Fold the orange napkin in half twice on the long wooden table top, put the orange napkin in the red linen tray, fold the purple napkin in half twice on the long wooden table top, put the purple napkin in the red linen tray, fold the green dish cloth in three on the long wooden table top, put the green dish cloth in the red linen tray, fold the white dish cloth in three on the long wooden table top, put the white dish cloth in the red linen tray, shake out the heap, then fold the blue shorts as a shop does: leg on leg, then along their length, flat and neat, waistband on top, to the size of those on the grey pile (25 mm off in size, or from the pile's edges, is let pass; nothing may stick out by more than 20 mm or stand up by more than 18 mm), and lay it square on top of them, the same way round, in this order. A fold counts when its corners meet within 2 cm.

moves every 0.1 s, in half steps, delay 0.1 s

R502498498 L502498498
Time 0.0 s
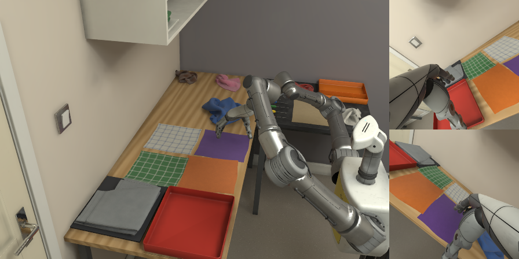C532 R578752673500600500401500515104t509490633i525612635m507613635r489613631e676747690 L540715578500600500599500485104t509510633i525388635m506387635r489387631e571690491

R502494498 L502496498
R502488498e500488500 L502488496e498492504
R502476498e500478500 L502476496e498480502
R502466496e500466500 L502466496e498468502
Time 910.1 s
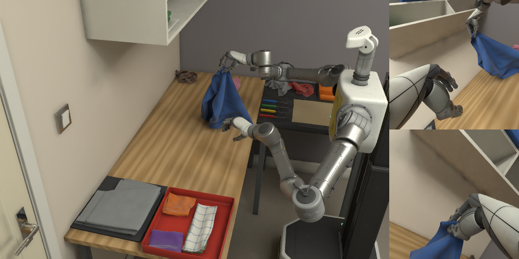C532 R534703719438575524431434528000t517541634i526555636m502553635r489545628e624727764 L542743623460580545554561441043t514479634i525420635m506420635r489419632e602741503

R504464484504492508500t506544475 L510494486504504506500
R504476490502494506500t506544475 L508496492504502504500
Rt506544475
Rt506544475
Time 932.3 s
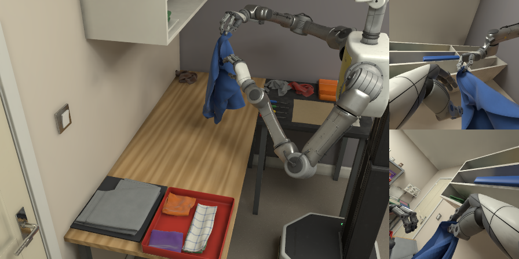C532 R536652702447564445455424454000t517542634i526556636m502553635r489544628e647666780 L541683670450526583513597478048t513481634i525417635m506417635r489416632e606741561

Rt506543475
Rt506543475
Rt506543475
Rt506543475
Rt506543475 Lt500498500i500502500m500501500r500502500
Rt506543475 L502498498502500498500t501495500i500505500m500505500r500505500
Rt506543475 L500500500504500494500i500505500r500505500
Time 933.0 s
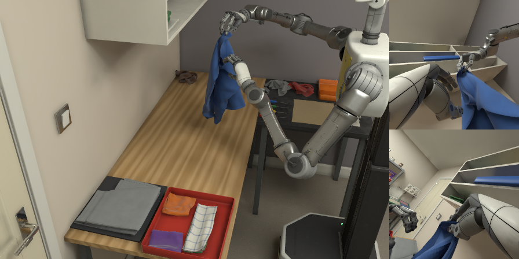C532 R536652701447564445455424454000t517542634i526556636m502553635r489544628e647666780 L541683670451526583513597478046t514480634i525418635m506417635r489417632e606742561

Rt506543475 L498500504506500492500t501496500i500505500m500505500r500505500
Rt506543475 L498500506506500488500t500498500i500501500m500501500
Rt506543475 L498502506508500486500t501490498i500506499m500502499
Rt506543475 L498502506510498486500t500499500i500501500m500502500
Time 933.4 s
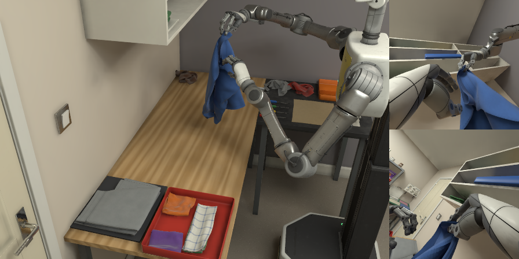C532 R536652701447564445455424454000t517542634i526556636m502553635r489544628e647666780 L540683672453526584520596481036t514475634i525423635m506422635r489423632e608743565

Rt506543475 L496502506510498484500t500495499i500504499m500502500
Rt506543475 L496500508512498484500t499504501i500498501
Rt506543475 L496500508512498484500
Rt506543475 L498502508510498484500
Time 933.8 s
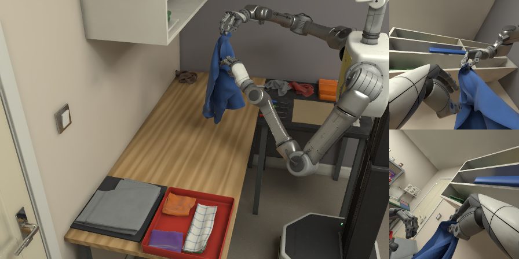C532 R536652701447564445455424454000t517542634i526556636m502553635r489544628e647666780 L539684674455525586532594489031t515472634i525426635m506424635r489423632e612746573

Rt506543475 L498504508510500484500i500499500
Rt506543475 L496502508510500484500
Rt506543475 L496502508510498484500
Rt506543475 L496502506510498486500
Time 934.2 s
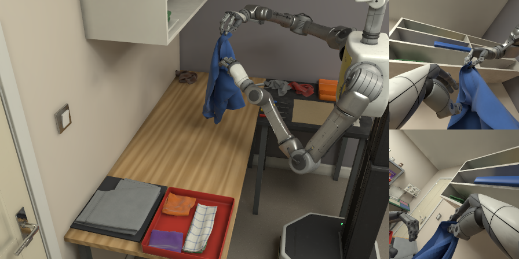C532 R536652701447564445455424454000t517542634i526556636m502553635r489544628e647666780 L538685676458524587543590496034t514474634i525424636m506424635r489423632e616748580

Rt506543475 L498502508510498486500
Rt506543475 L498502508510498484500
Rt506543475 L496502506510498484500
Rt506543475 L496502506510500486500
